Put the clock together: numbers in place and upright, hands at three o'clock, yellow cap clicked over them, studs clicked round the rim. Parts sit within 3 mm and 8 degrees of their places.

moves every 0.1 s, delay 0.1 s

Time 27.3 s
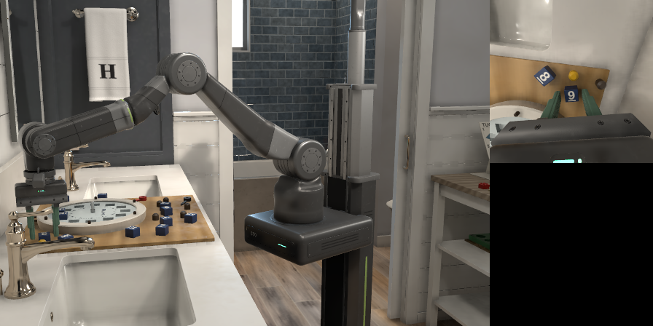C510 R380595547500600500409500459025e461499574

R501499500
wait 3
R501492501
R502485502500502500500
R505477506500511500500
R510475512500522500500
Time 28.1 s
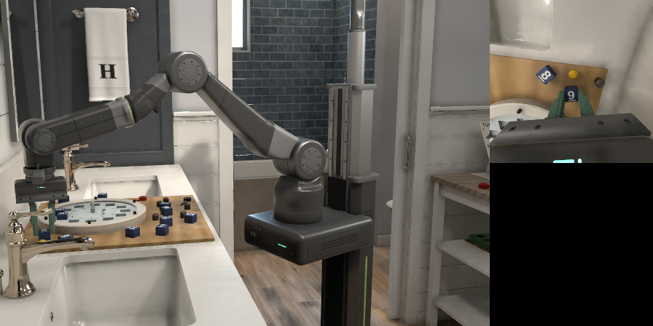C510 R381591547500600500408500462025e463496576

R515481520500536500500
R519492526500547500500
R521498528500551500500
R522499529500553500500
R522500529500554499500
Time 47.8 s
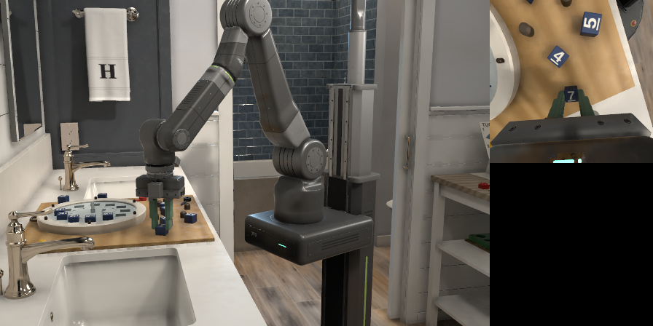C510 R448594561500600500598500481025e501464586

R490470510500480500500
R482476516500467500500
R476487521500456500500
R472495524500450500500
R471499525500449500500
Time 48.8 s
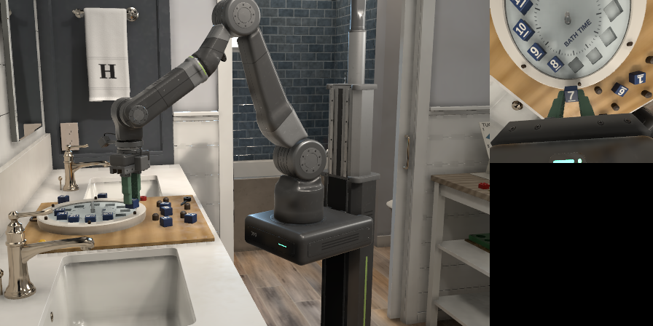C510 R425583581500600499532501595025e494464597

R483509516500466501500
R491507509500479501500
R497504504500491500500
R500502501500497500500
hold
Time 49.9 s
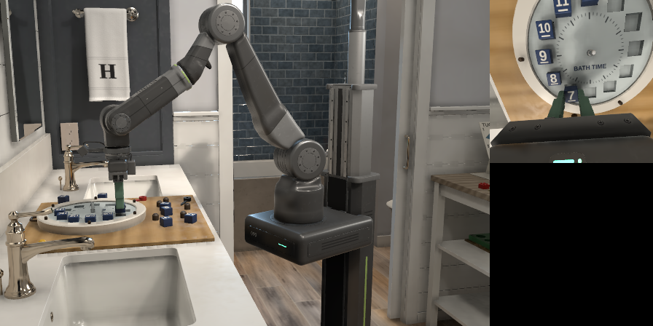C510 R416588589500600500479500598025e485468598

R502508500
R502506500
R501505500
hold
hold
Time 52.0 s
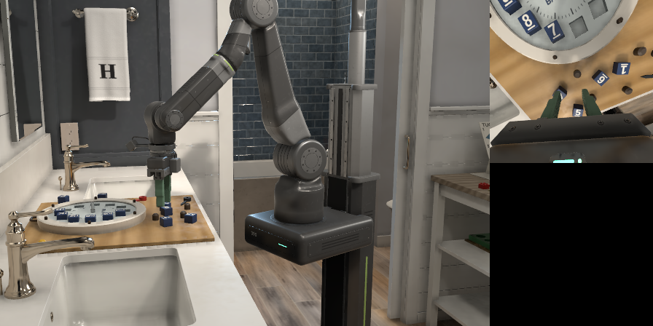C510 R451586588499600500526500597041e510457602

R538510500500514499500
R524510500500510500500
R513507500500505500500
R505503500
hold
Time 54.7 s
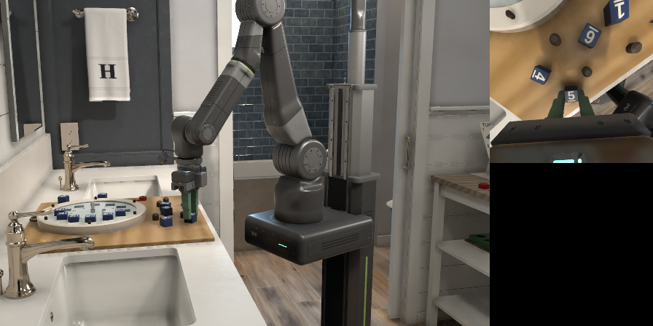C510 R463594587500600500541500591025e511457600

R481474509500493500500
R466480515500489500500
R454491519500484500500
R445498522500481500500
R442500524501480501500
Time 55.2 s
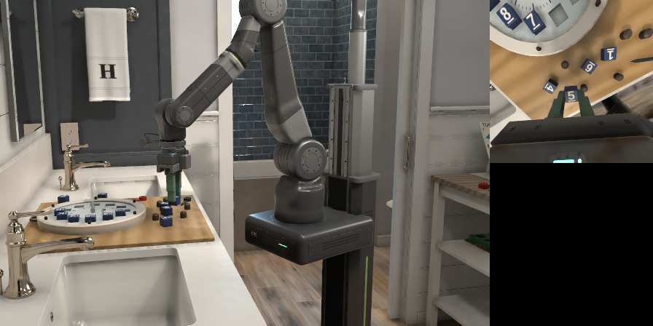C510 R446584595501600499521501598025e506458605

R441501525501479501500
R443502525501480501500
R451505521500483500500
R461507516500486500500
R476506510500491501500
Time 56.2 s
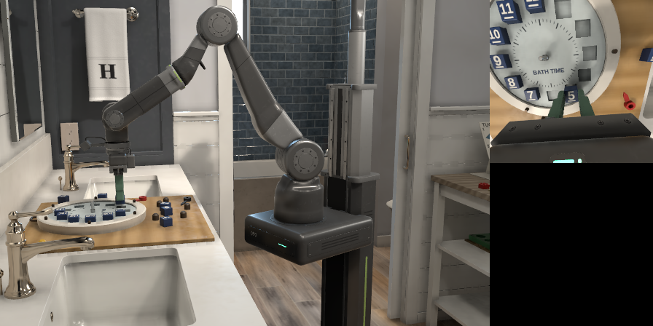C510 R411587609500600500479500598025e482469607

hold
hold
R502498500
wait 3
R502503500
R502507500
R502509500
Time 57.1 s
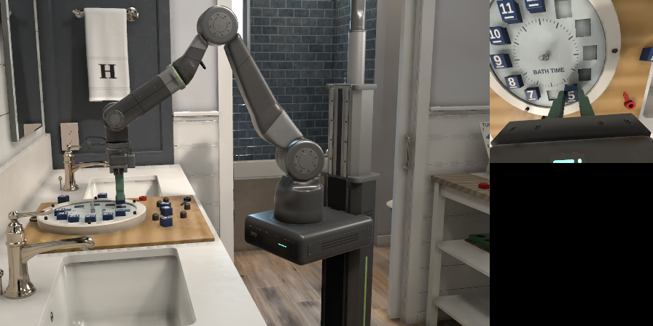C510 R412588609500600500479500598025e481469607

R502508500
R502506500
R501504500
hold
hold
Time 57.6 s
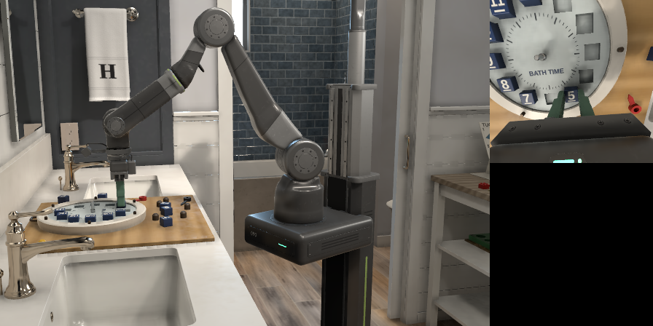C510 R412592609500600500479500598025e480470607

hold
R502499500500499500510
R502499500500499500508
hold
hold
hold
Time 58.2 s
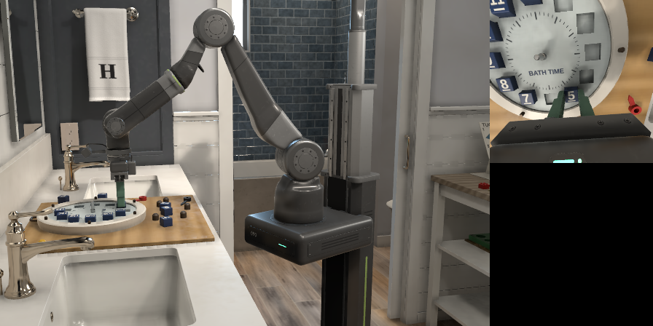C510 R412592609501600500478500598025e480470607

hold
R501496500
R501489500
R503485499
R507486499500499501500
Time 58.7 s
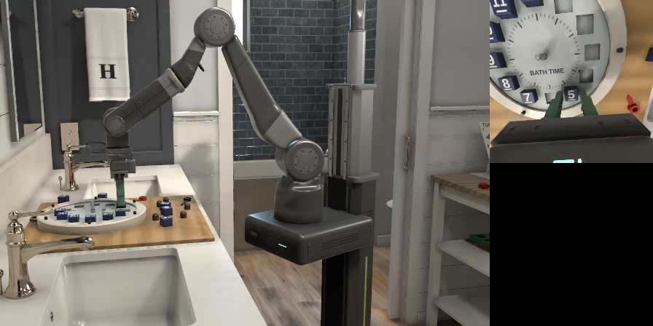C510 R412590609500600500478500598033e481469607

R515490498500495501503
R528495497500490500500
R541498496500486500500
R552500495500483500500
R553503495500482500500
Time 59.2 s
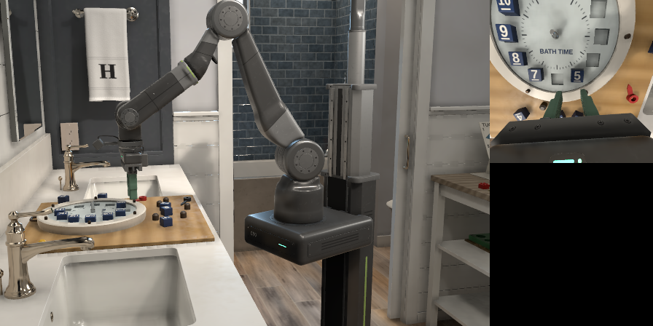C510 R423586608500600500466500594036e491464608

R546507495500484500500
R533509497500489499500
R520508498500494499500
R510506499500497500500
hold
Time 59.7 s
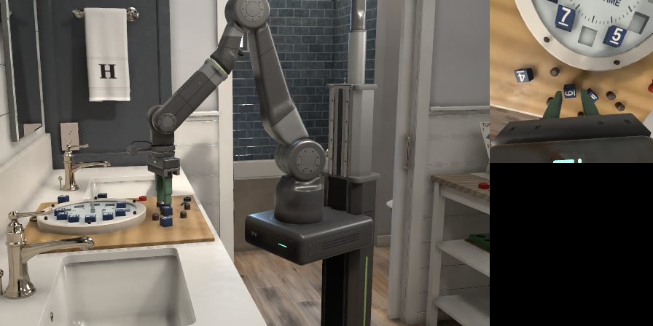C510 R444590606500600500443500582036e502459607

hold
hold
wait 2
R500500500
hold
R500500500
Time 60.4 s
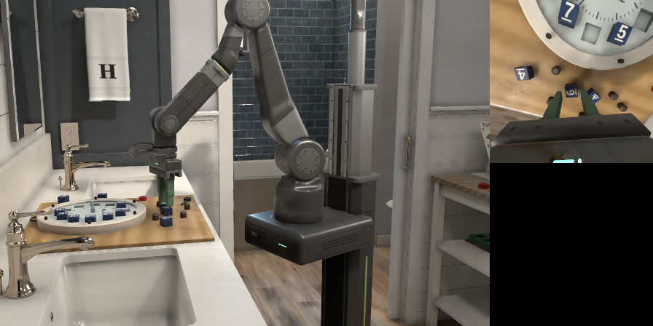C510 R444590606500600500443500582036e502459607

hold
hold
R501504501
R502508501
R502510500
R501508500500499500464
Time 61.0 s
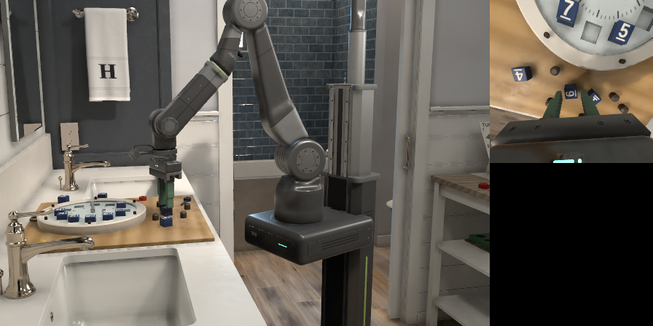C510 R444592606500600500443500582036e500460607

R501505500
R501502500
hold
hold
hold
hold
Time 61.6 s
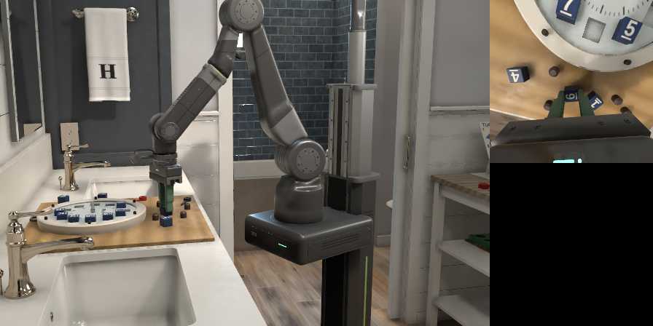C510 R444595606500600500442500582025e498460606

R501494500500501500500
R500486500500503500500
R496478499500510500500
R491475498500519500500
R485483496500531500500
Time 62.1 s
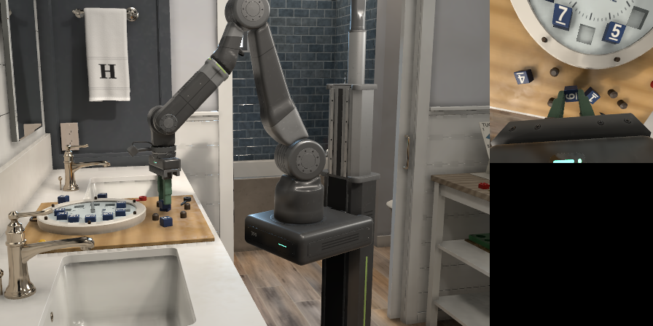C510 R443588606500600500452500587025e502459607

R480492495500541500500
R477498494500547500500
R477500494500549500500
R477500494500549501500
R477500495500549501500
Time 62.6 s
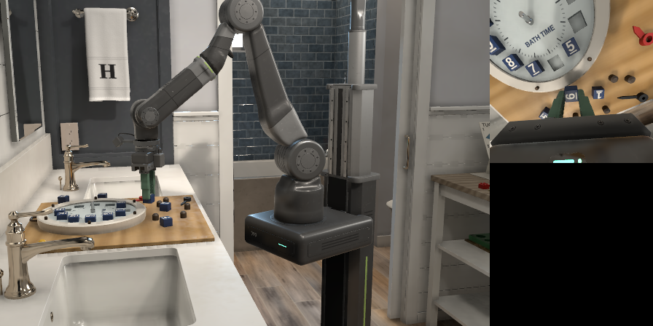C510 R430585603500600500538500592025e496461606

R476500494500550500500
R477502494500549500500
R480503495500544501500
R483504496500537501500
R489503497500525501500
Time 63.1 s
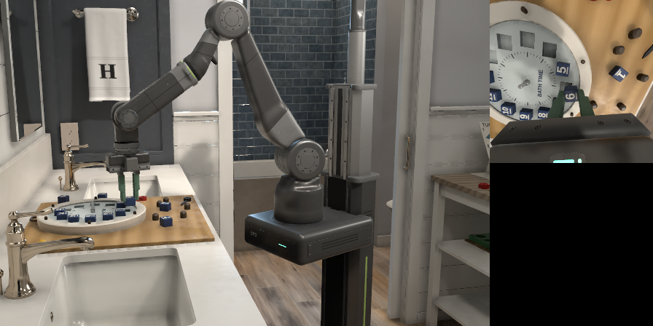C510 R418586600500600500594500533025e487466603

R495502499500513500500
R499500499499505500500
R501499500
hold
hold
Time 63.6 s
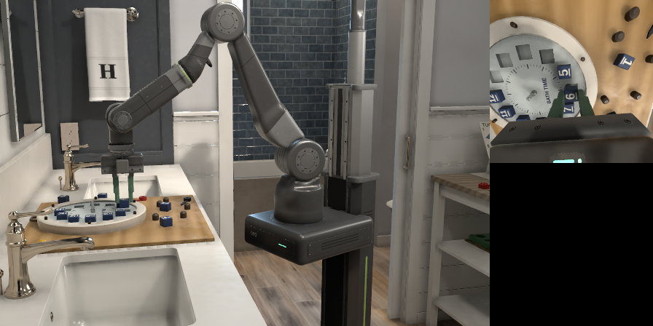C510 R416587600500600500598500521025e486467603

hold
hold
R502499500
hold
R502499500
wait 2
R501503500501501500500
R501507500
R501509500
R501508500
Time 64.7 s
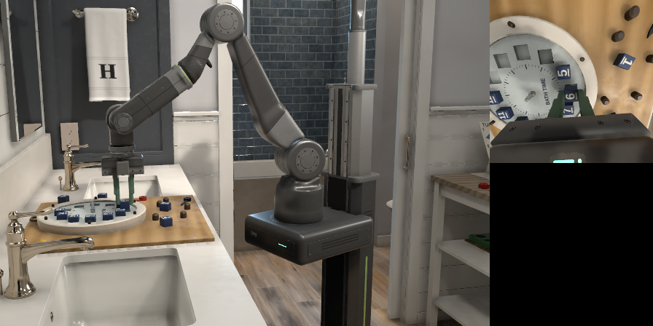C510 R417589599500600500598499521025e484468603

R501506500
R502503500
hold
hold
hold
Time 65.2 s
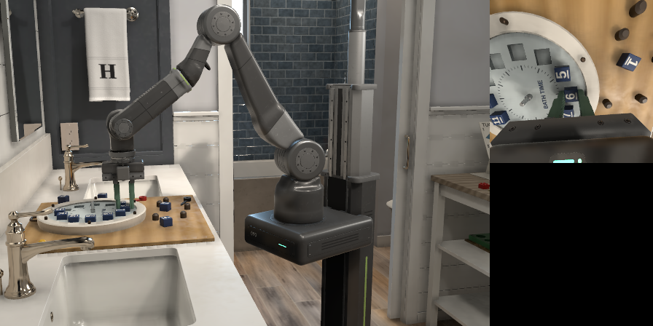C510 R417592599500600500598500521025e483468602

R501500500500500500510
R501500500500500500508
hold
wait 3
R501497501
R501492501
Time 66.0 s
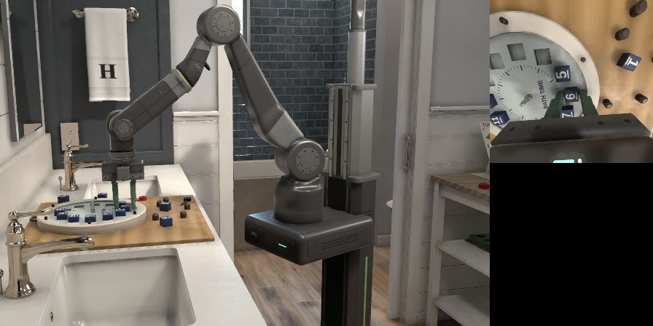C510 R417592599501600500598499521033e483469602

R502487500
R507486496500498500500
R513488492500496500508
R525492485500492500500
R536497479500488500500
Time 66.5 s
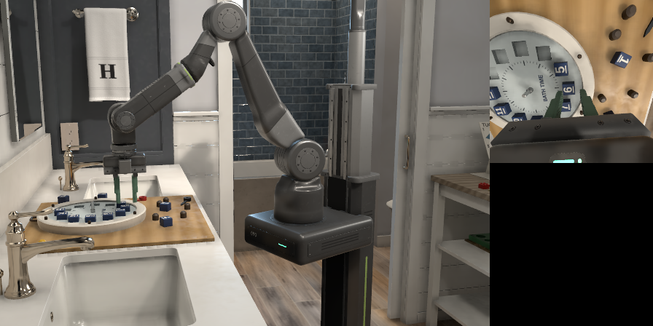C510 R419586598500600500597500524033e488466603

R545499473499485501500
R550501470499484500500
R545505473500485500500
R536509479500488500500
R523510487500492499500
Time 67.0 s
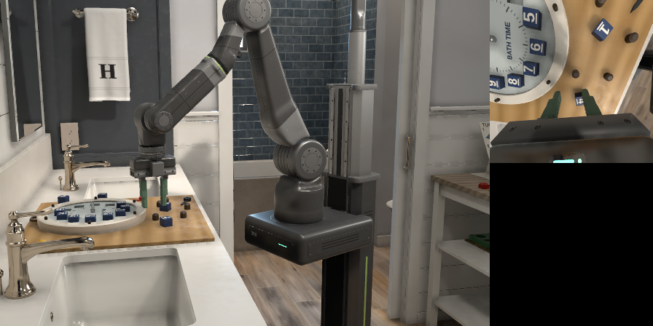C510 R443587583499600500587500550041e504460598

R512508493500496499500
R504504497
hold
hold
hold
hold
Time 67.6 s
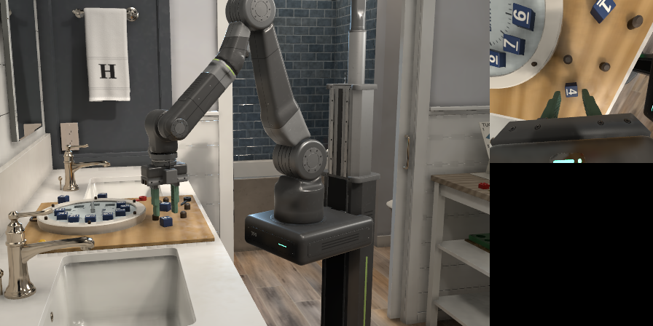C510 R448590580500600500584500555041e504460596

R501500501
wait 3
R500504500
R500508500
R500510500
R501508501500501500460
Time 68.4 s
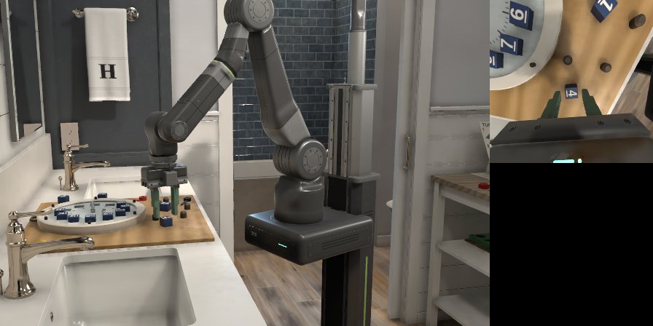C510 R448592580500600500584499555041e502461595

R501505501
R501502500
hold
hold
hold
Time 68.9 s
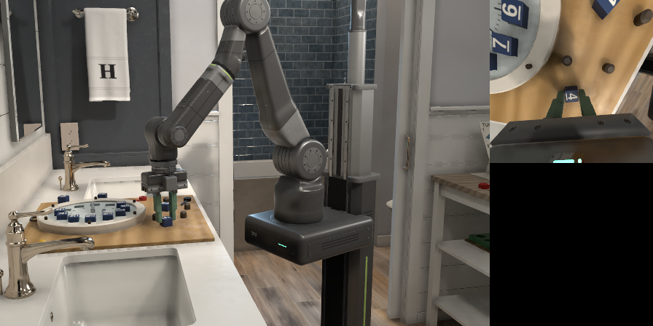C510 R448595580501600500584499554025e501462594

hold
hold
R500493501499499501500
R499485502499497501500
R495475505500490500500
R489469509501479500500
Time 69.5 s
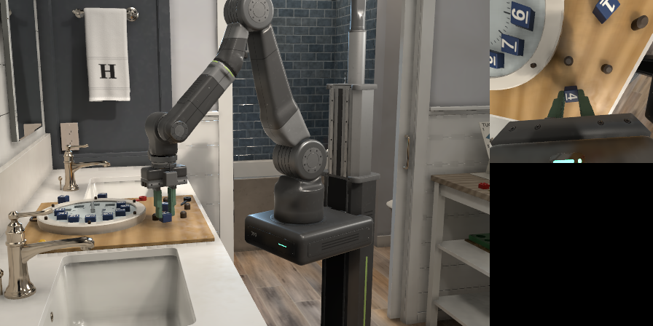C510 R447589581500600500580500560025e504459597

R481476516500466500500
R475486520500456500500
R471494522500451500500
R471498523501448500500
R471500523501447500500
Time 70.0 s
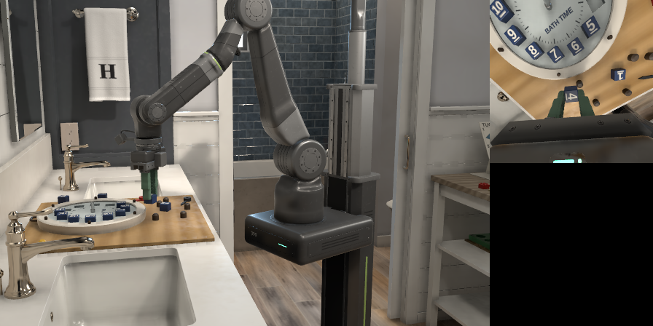C510 R433582591500600500513500599025e500460602

R471500523500447500500
R471500523500448501500
R472500523500448501500
R472499522500448501500
R472500522500447500500
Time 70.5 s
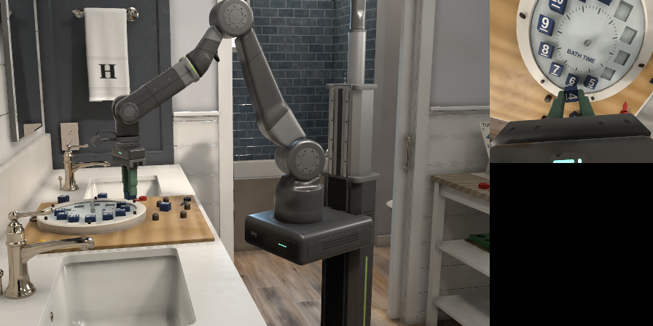C510 R419582602500600500432500573025e491464605

R471501523501447500500
R472503522500449501500
R477506519500457501500
R483508515500466501500
R490507508500479501500
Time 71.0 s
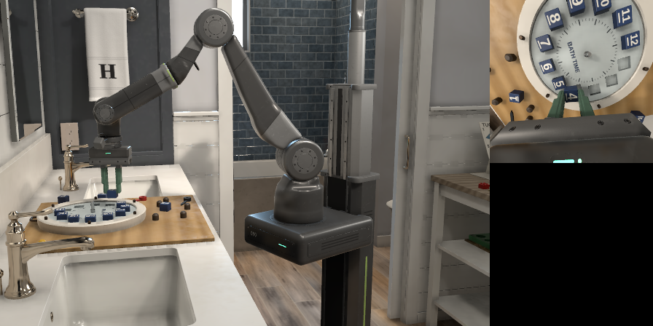C510 R404584614500600500400500493025e480470609

R496506503500490500500
R500504501
R501503500
hold
hold
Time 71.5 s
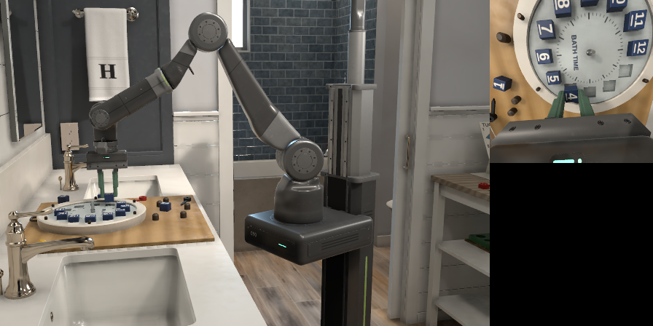C510 R402587615500600500402500479025e476473610

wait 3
R502498500
hold
hold
R502499499
hold
hold
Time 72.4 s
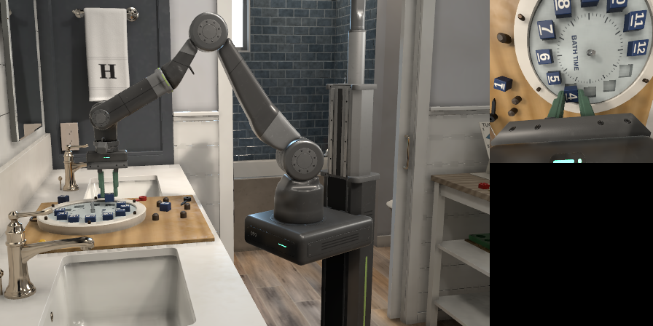C510 R402587615500600500402500479025e476472610

R501503500
R502507500500499501500
R502509500
R502508500
R501506500
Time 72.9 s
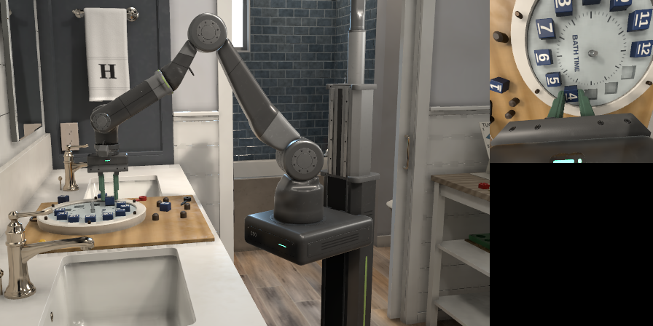C510 R402590615500600500402500478025e475473610

R502505500
hold
hold
hold
R501499500500500500510
R501499499500500500508
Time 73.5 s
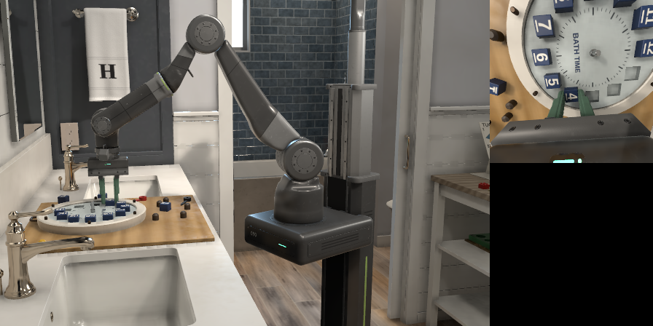C510 R402592615500600500402500478025e474474609

hold
hold
hold
hold
R502495501
R502489501
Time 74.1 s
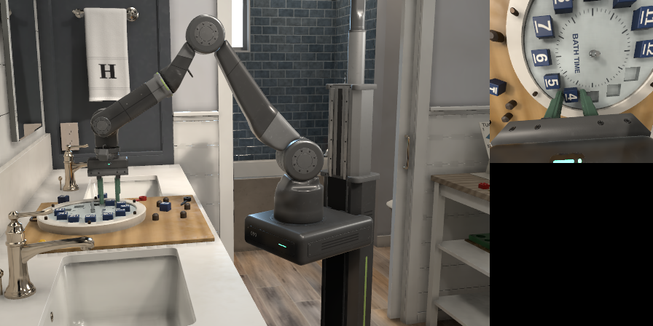C510 R402592615500600500402500478033e474474609

R503485500500501500500
R505486500500502500500
R513489500500504500508
R523495501500507500500
R535498502500511500500
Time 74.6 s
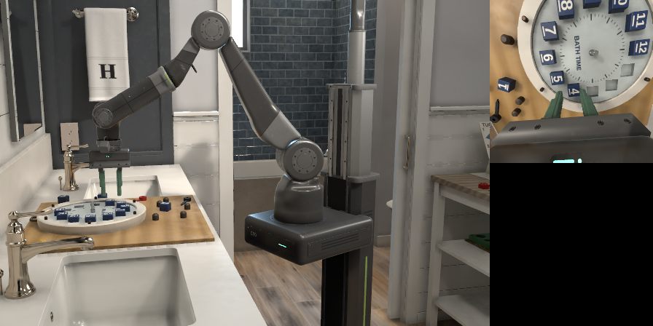C510 R405586615500600500402500481033e478471610

R546499503500515500500
R552499504500518500500
R554501504500518500500
R549505503500516500500
R540509502500513499500
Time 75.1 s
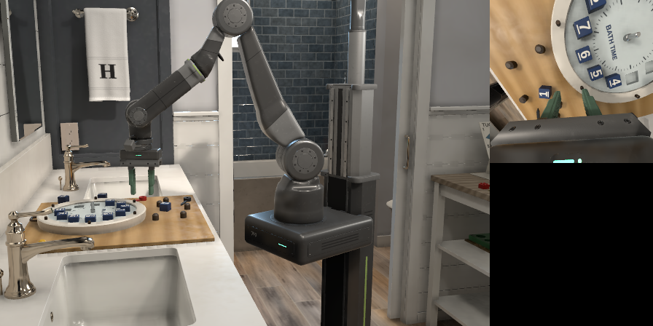C510 R431586617499600500401499512041e497460612

R527509502500510499500
R516507501500506499500
R508504500
hold
hold
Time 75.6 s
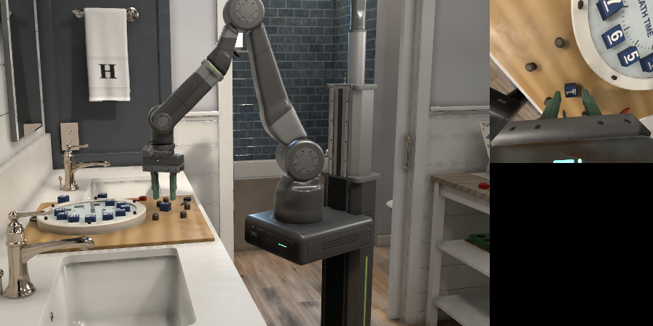C510 R442590618500600500403500525041e499459612

hold
hold
hold
R500500500
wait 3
R502504501
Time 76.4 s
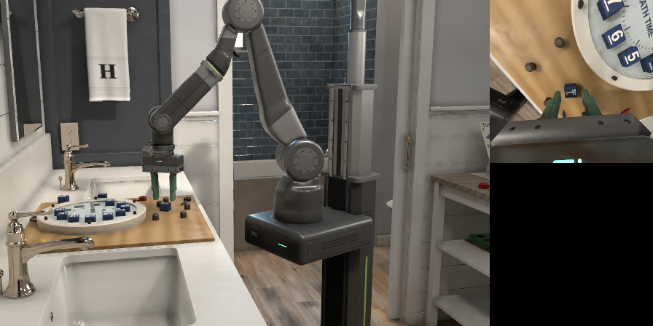C510 R441590618501600500403501525041e499459612

R502508501
R502510500
R502509500500501500460
R501506500
hold
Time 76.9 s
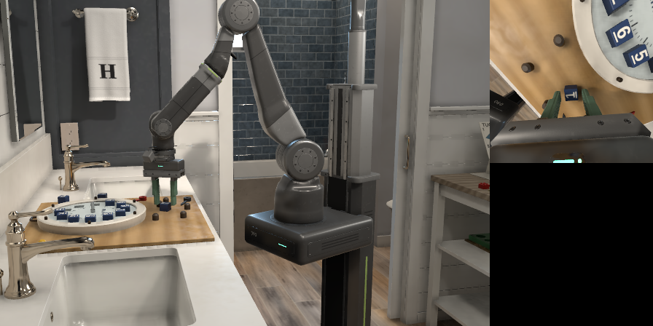C510 R442594618500600500403501525040e495461611

hold
hold
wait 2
R501493500
R499485499500502501500
R491474497501512501500
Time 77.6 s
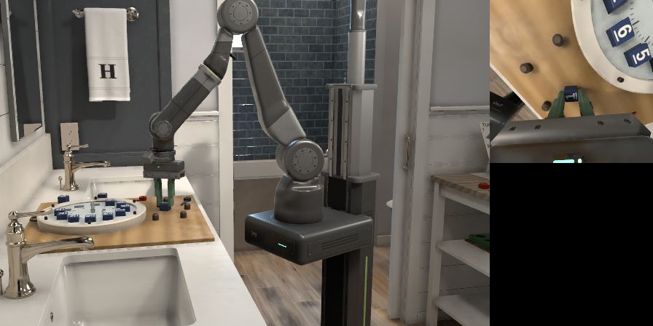C510 R442594618501600500403501525025e496461611

R480469495501523500500
R468475491500537500500
R459486489499548500500
R454494487500553500500
R453498487500555500500
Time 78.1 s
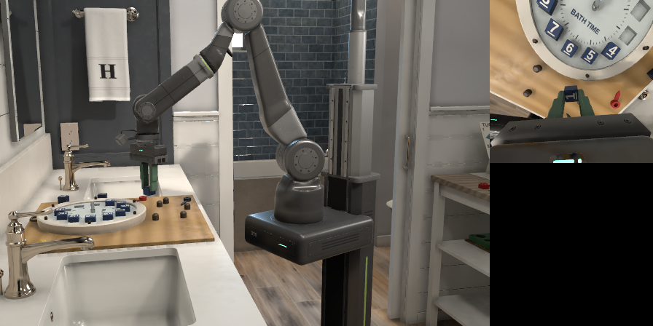C510 R429582615500600500430500571025e497460611

R454500487500555500500
R454500488500555501500
R454500488500556501500
R454501488500556501500
R454504488500555501500
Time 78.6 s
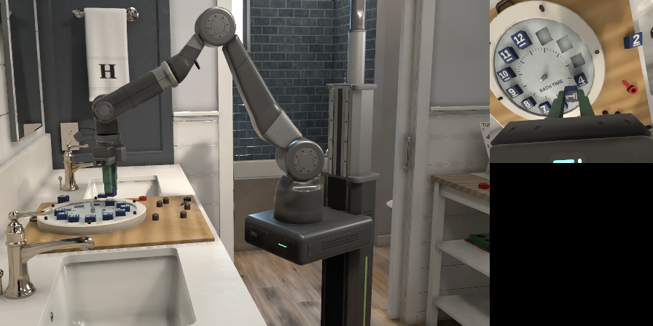C510 R403581608501600500525499597025e479471607

R455507488500554501500
R458509489500551501500
R464509490500544501500
R476507493500530501500
R488504496500517501500
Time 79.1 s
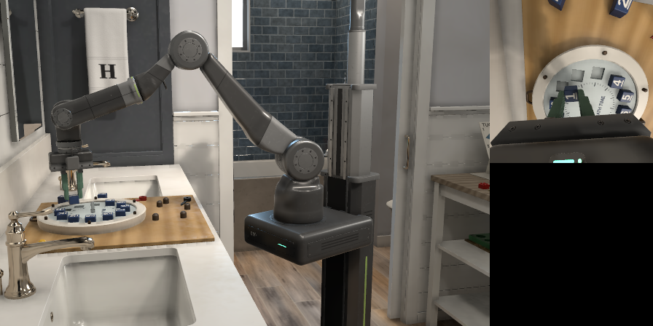C510 R377586602501600500595499531025e460488602

hold
R500499500
R501499500
hold
R502499500500501500500
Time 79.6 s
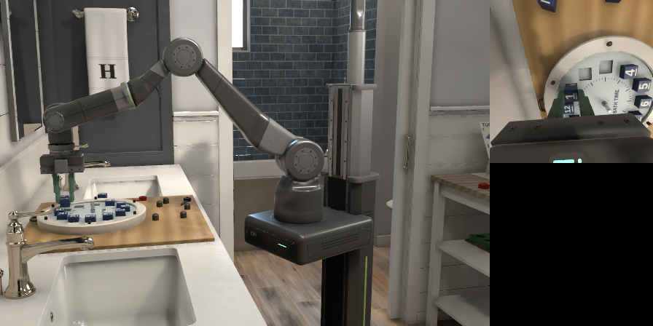C510 R375587601500600500598500522025e459489602

hold
R501501500
R501505500
R502508500
R502508500
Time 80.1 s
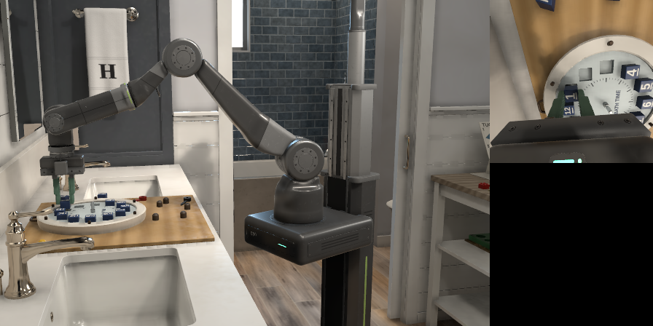C510 R375589601500600500598500521025e459490602

R502506500
R501505500
hold
hold
R502499500
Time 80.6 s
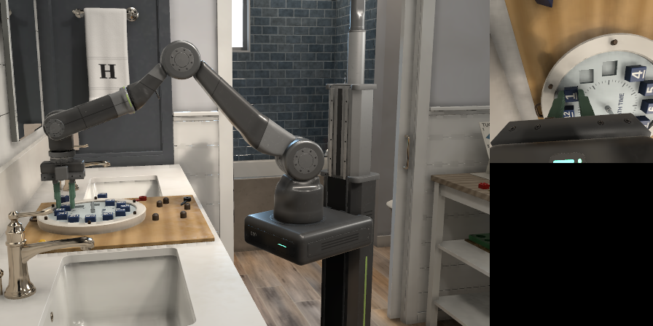C510 R375592601500600500598500521025e458491602

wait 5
R502499500
hold
hold
R502499500500500500510
R502499500500500500508
hold
hold
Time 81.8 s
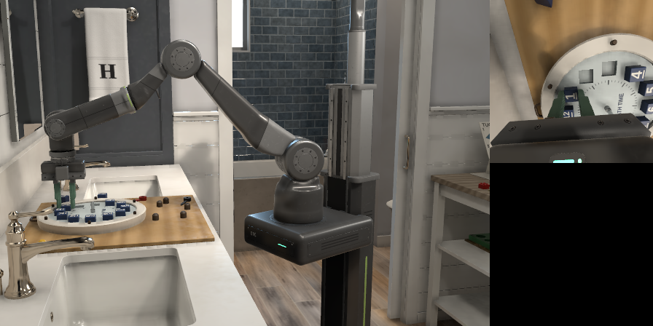C510 R375592602500600500598500521025e458490602

hold
hold
R501498500
R501492500
R501486500
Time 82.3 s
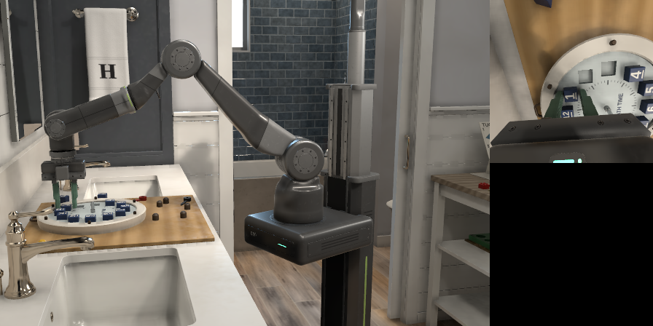C510 R376591602500600500598500521033e458490602

R499484504500501500500
R497487510500503500508
R492492521500505500500
R488496530500507500500
R484499540500510500500
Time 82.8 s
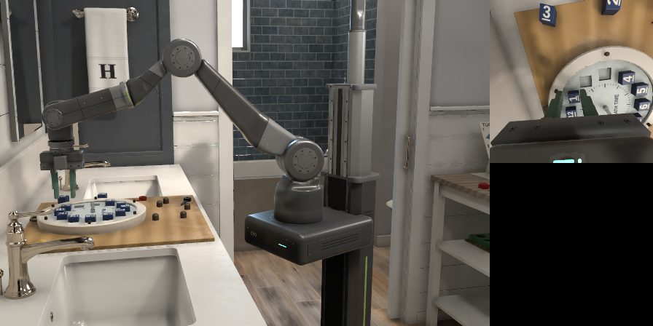C510 R373585608500600500599500515033e458489605

R481500547500511501500
R481501550500511501500
R482503547500511500500
R485506539500510500500
R488509530500507500500
